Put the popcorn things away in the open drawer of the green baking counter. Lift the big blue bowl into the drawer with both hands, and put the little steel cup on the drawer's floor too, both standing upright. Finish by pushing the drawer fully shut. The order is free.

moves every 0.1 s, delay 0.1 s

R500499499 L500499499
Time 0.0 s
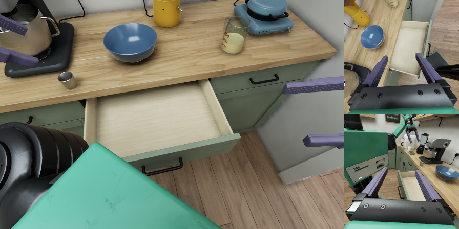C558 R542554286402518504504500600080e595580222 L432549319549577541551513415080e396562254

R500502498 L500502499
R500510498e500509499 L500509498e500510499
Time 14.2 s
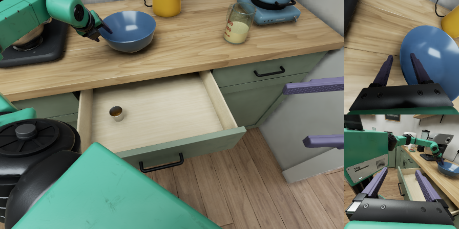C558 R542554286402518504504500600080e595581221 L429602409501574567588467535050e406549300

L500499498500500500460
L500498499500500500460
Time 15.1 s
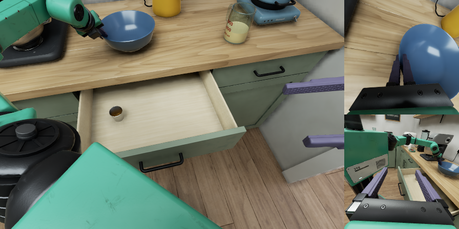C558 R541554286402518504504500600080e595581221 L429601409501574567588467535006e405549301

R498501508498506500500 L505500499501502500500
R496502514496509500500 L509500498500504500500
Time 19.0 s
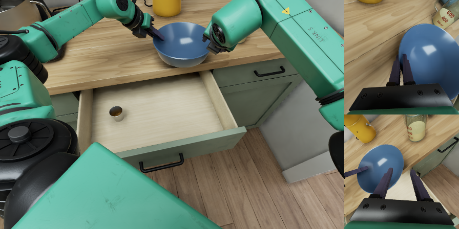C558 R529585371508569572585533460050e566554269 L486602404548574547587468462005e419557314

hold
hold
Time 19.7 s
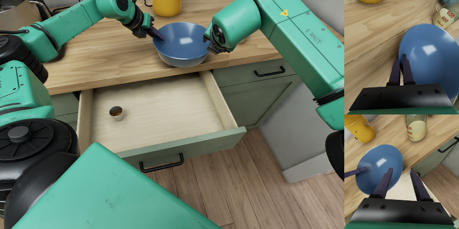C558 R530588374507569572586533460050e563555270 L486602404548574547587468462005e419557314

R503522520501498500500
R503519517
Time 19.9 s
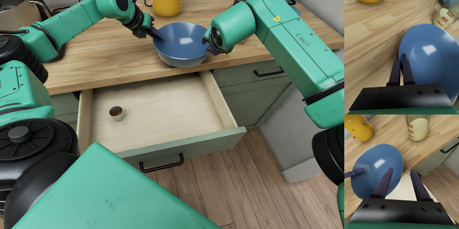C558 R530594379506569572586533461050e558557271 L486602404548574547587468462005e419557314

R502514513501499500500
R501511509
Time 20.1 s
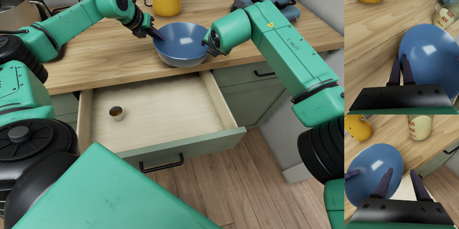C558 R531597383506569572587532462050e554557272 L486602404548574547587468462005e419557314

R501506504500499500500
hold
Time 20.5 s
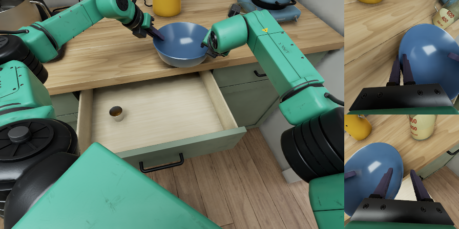C558 R531600385505569572587532463050e551557272 L486602404548574547587468462005e419557314

R501499498501500500460
R501499498500500500460
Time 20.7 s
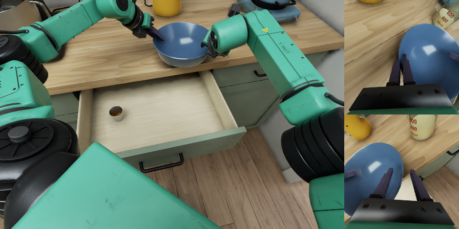C558 R531600385505569573587533463050e552557272 L486602404548574547587468462005e419557314

R500499497500500500460
hold
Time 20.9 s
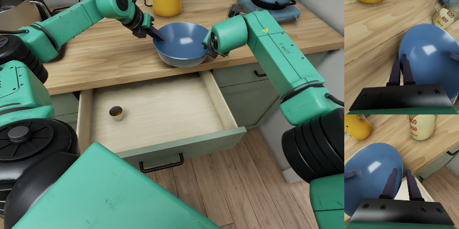C558 R531600385505569572587532463010e552557272 L486602404548574547587468462005e419557314

hold
hold
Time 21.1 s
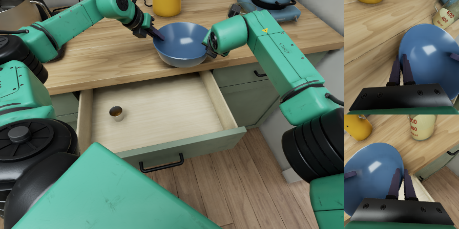C558 R531600385506569572587532462005e551557273 L487601404548574547587468462005e419557314

R501499498
L499499500
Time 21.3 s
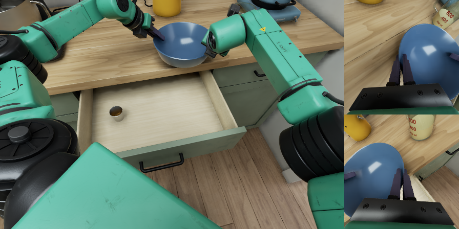C558 R531600385507569572586532461005e550557273 L487601404548574547587468462005e419557314

R501495498 L499495499
R501490497 L499491499
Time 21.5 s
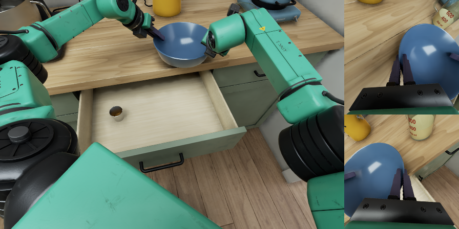C558 R531600385507569572586532461004e550557273 L487601403548574547587468462005e419557314

R501484494 L500485496
R502481491 L500482493
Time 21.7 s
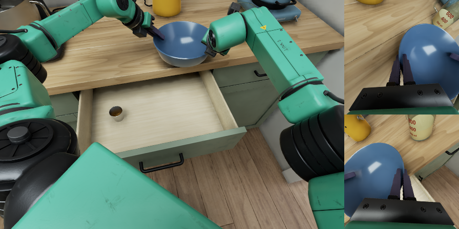C558 R531598384507569572586532461004e552556272 L487600403548574547587468462005e419556313

R502482490 L500483491
R502487490 L500487492
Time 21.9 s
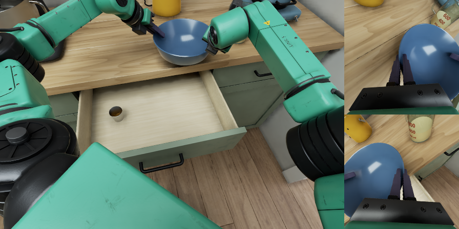C558 R531595383507569572586532461004e554555272 L487596402548574547587468462005e418555312

R501492493 L500493495
hold
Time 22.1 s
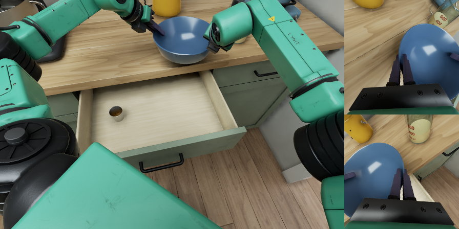C558 R532593382507569572586532461004e556555272 L487594400548574547587468462005e417555312

hold
hold
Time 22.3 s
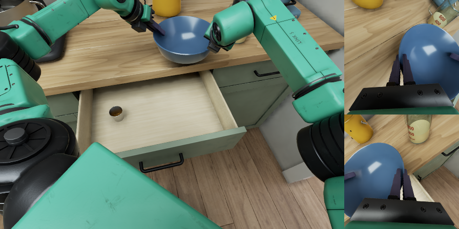C558 R532593382507569572586532461004e556555271 L487594400548574547587468462005e417555312

R501496492 L499498493
R501496486501496501500 L499498485500499500500
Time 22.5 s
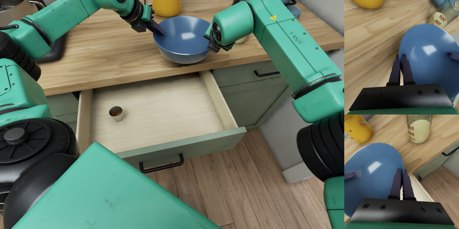C558 R532593382507569572586532461004e557555271 L487594400548574547587468462005e417555312

R502497478501495501500 L499498476500498500500
R502497472501494501500 L499498468500497500500
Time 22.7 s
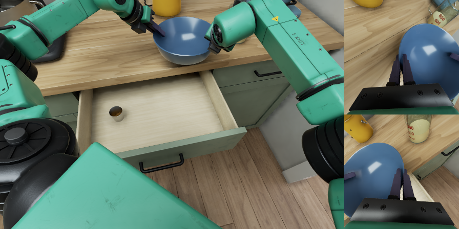C558 R532593379506569572587531462004e562556269 L487594397547574548588468464005e414553309

R503497465501494501500 L499498461500497499500
R503497461500493501500 L499498456499496499500
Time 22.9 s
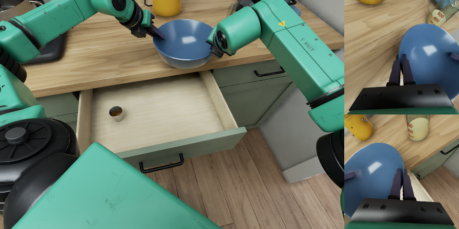C558 R532593373504569572588532465004e569558266 L487594390546574550589468466005e410551305

R503498459500493501500 L499498454499496500500
R503498459500493501500 L499499454499496500500
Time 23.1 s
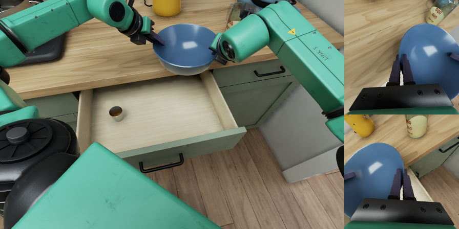C558 R533592366502569573589532468004e576560262 L487594381544574551590468469005e406549300

R503500459500493501500 L499501454499496499500
R502503460500492501500 L499504454499496499500
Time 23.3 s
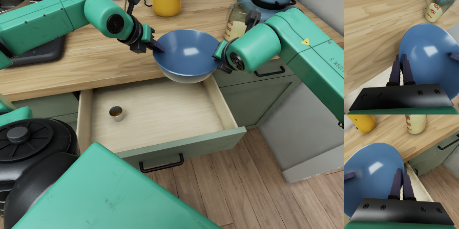C558 R534593358499569573590532471004e581561258 L487594371542574553591468472005e403547296

R502510464500492501500 L498511457499496500500
R502519468500492501500 L498520462499496500500
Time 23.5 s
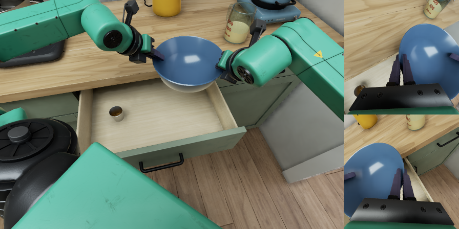C558 R534594350497569573591532475004e586562253 L487596362540574554592468476005e401545291

R501530478500493501500 L497531471499496500500
R500537487500493501500 L497539481499496500500
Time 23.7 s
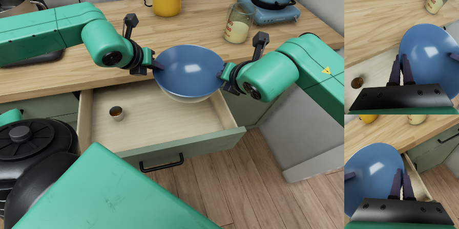C558 R534599345494569573592532478004e589566249 L487601355538574556592468479005e400544290

R499542494500494501500 L496543490499497499500
R499544498500494501500 L496545494499497499500
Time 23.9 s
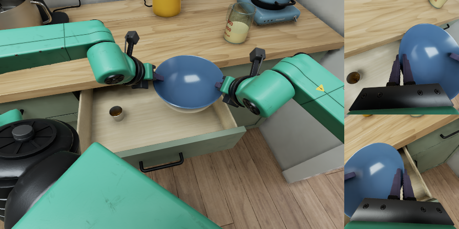C558 R534608344491569572593532481004e589570247 L486609352536574557593468482005e401545292

R499544499500494501500 L496545495500497500500
R499543500500495501500e496514496 L496544497500498500500
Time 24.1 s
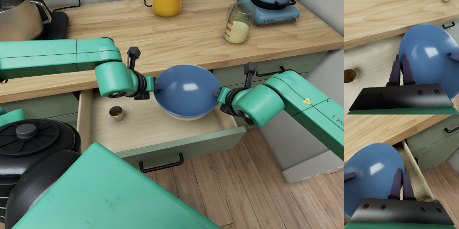C558 R534618344489569572593532483004e588574246 L486619351535574558593468485005e402547295

R497540505500495501500 L495541504500498500500
R496536513 L493537511
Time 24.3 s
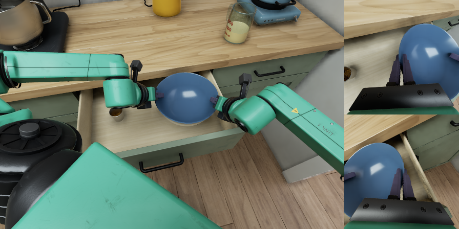C558 R533627345488569571594532485004e585577247 L485629351534574558594468486005e404550299

R495529518 L493530518
R496521518 L493523520500500500500
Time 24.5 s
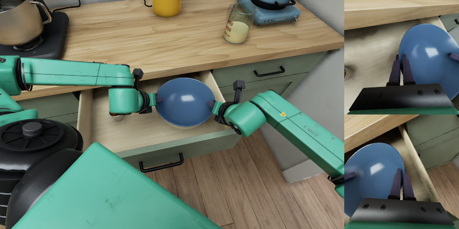C558 R532635349487569571594532486004e581579250 L484636354533574558594468488005e406553302

R497515512 L495516514
R499513505 L496513507
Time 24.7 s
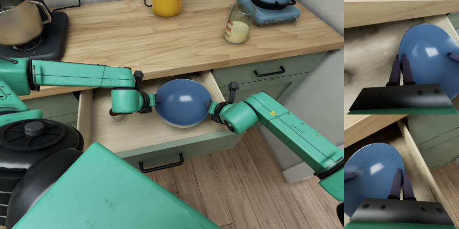C558 R531639353487569571594532486004e578581251 L483641358533574558594468488005e408555303

R500511500 L498512502
R501509498 L498511500
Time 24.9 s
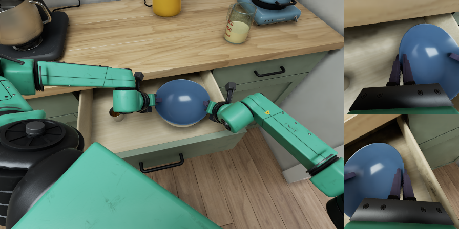C558 R531642354487569571594532486004e577582252 L483644359533574558594468488005e409556304

R501505497 L498506499
R500501497501498501535 L498501499500500500535
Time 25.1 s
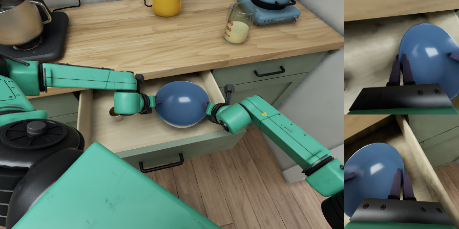C558 R531644354487569571594532486005e576582253 L483646360533574558594468488005e409557305

hold
hold
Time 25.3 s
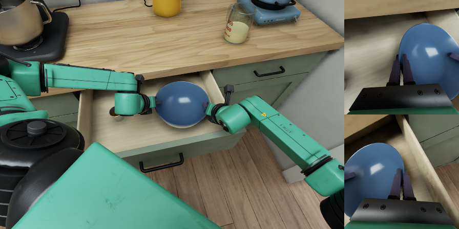C558 R531645354487569571594532487028e576583252 L483646360533574559594468488005e409557305

hold
R500498499500499500500
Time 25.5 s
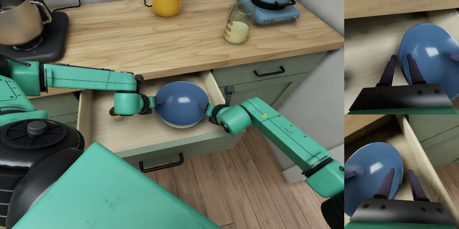C558 R531645354486569571594532488039e576582252 L482646360533574558594468488040e409557305

hold
L501499499
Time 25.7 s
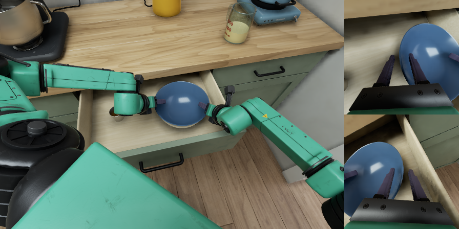C558 R531644354485569571594532488039e577582252 L483646360533574558594468488040e409557305

hold
hold
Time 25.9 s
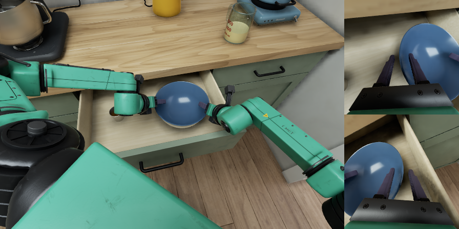C558 R531644354485569571594532488039e577582252 L483646360533574558594468488040e409557305

hold
R501495497 L499491496
R501489494 L497482493
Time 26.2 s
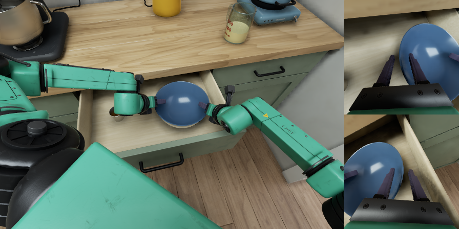C558 R531644354485569571594532488039e577582252 L483646360533574558594468488040e409556304

R502482491 L496470489
R502478489 L500461487
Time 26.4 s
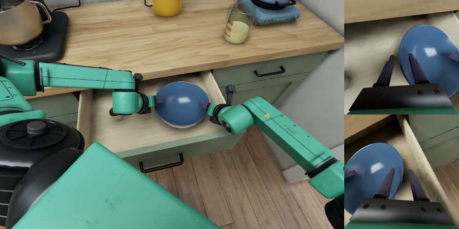C558 R531642353485569571594532489039e579581250 L482641358533574558594468488040e406553301

R502472488 L515459489501501502500
R503467486e515486494 L531462492502502504500
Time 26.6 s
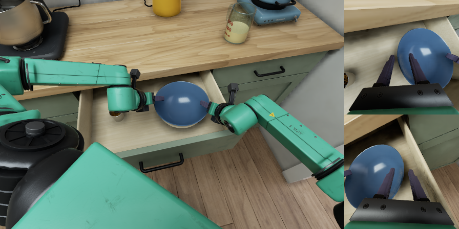C558 R532637351485569571594532489039e582579249 L482633356533574559594468488040e405550299

R504465486e516483493 L543466495503502505500
R506464486 L546470495503501506496
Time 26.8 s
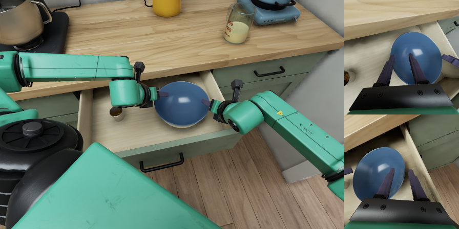C558 R533629348485569571594532489039e586576248 L490625355531574559595472486040e408553304

R508464486 L546476486503501506500
R512464485500500500508 L543481474503502506488e541515533
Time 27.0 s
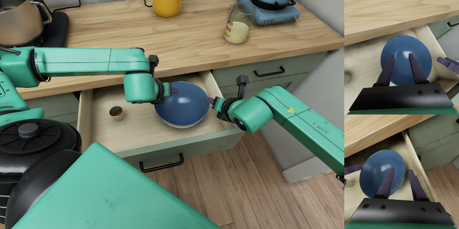C558 R534622345485569571594532488039e589573245 L500620353528574560596476484036e415557311

R517466484 L538488463503502505500
R521468484500500500515 L532494456502501505492
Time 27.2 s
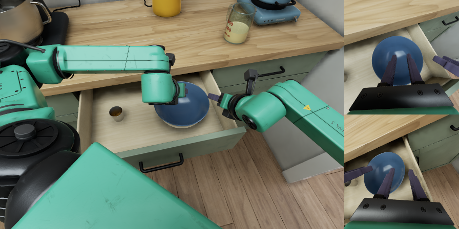C558 R536614342485569571594532488047e592570242 L509616347526574562596480482028e424560317

R524471485 L529499452502500505500
R525472486500500500507 L528500451502501504493e558517517
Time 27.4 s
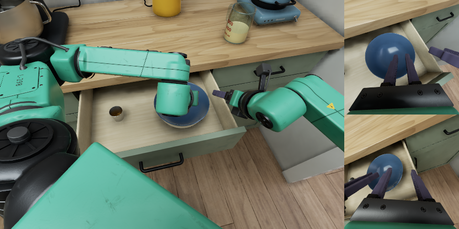C558 R541608339485569571594532488054e595567238 L515615337524574562597484481020e435564322

R526473486 L528500451502501504500e565508514
R526472486500500500506 L527499451502501504495e572497509
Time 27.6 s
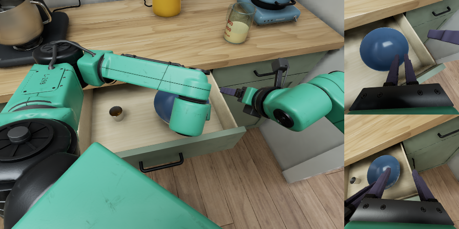C558 R546602336485568571594532488061e598564233 L521615327523574563597487480013e448566325

R526473486 L527500451502501505500e577490501
R526473486500500500506 L527502451502501505493e576488492
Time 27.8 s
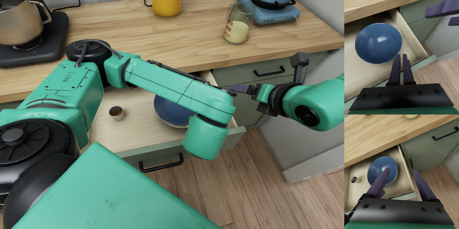C558 R552596333485569571594532488067e600562229 L527615317521574564597490480006e464564325

R525474486 L525514457501502505500e566491484
R523475486500499500504 L520528466501502505500e554494480
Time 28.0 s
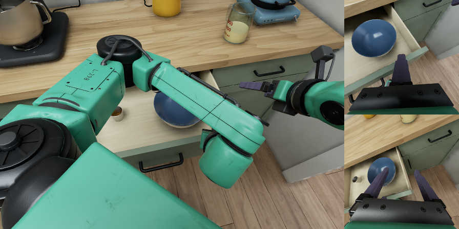C558 R558591330485568571594532488073e601560224 L532617307518573566598494479000e479562322

R519478489 L510538481501501503500e537493484
R516482492 L503540495500501502500e523493488
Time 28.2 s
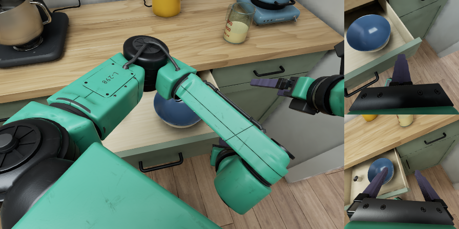C558 R562586328485568571594532489077e602558221 L536624302516573567598498478000e488561318

R511487494 L499534503500501501500e514494492
R507490496 L497524503e508495496
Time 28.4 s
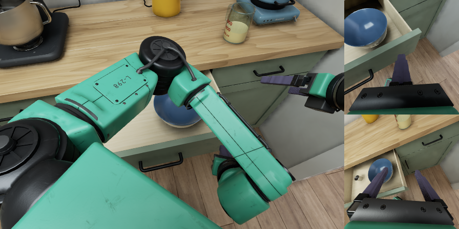C558 R566582326485568571594533489077e602557219 L536632302515573567598500478000e491559316

R503494498 L498511501e504496498
L499503499
